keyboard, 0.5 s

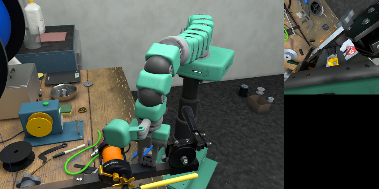R 17 539 500, -4 99 -13, 96 0 -28, 29. Camera 736, 0 53 85, 100 0 0

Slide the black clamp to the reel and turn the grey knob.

> f1 w1 k2 e40 l5 x10
